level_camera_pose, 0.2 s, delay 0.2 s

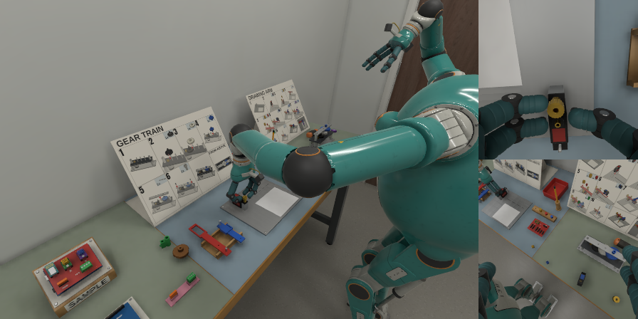R 524 182 994, -63 78 -4, 6 9 99, 126, tips 0 -75 146, 12 74 147, -12 74 147. L 6 538 648, 2 100 -1, -74 1 -67, 18, tips 0 18 129, 12 -17 131, -12 -16 131. Base. Camera 589, -1 51 86, 100 2 0
R631545498437578496506509599126t500500500i500500500m500500500 L501634412502600499426501433018t500500500i500500500m500500500 B500500500

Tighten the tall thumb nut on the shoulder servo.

R631546499437578496506509599126 L501634411501600500508500400018i500499500
